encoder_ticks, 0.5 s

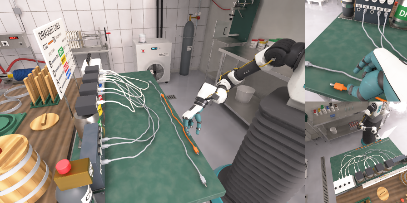R joints -15 42 130 27 -58 64, 420 -287 890, 22 48 -85, 91 -42 0, 15, tips 15 26 124, 15 68 125, 6 43 74, -10 40 66, -21 39 59. Torso joints 344. Base. Camera 902 35 1444, -49 -67 -56, -80 60 -1
1878,2522,3522,2357,1388,2774,15,15,26,124,15,68,125,6,43,74,-10,40,66,-21,39,59,344,0,0,2048

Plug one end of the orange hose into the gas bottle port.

1858,2544,3518,2380,1426,2758,15,15,26,124,15,68,125,6,44,74,-10,40,66,-21,39,59,344,0,0,2048
